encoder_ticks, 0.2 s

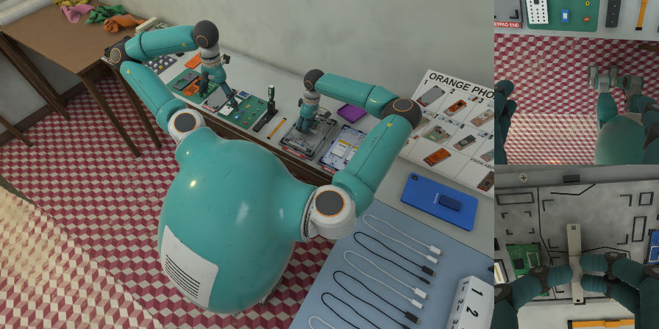R joints 126 38 -89 93 102 -79 -99, 483 23 14, 0 -1 -100, -100 0 0, 6, tips 0 -12 130, 12 11 131, -12 11 131. L joints 129 108 -57 139 -46 104 -22, 277 279 200, 0 0 -100, 0 -100 0, 126, tips 0 75 145, 12 -74 147, -12 -74 147. Torso joints 366. Base. Camera -213 -258 827, 42 38 -82, 59 -80 -6
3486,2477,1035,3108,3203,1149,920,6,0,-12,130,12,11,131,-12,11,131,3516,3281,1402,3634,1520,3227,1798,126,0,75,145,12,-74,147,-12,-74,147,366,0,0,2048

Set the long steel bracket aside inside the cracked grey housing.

3479,2480,1034,3117,3191,1161,920,1,0,-8,127,12,8,129,-12,8,129,3516,3281,1402,3634,1521,3227,1798,126,0,75,145,12,-74,147,-12,-74,147,366,0,0,2048
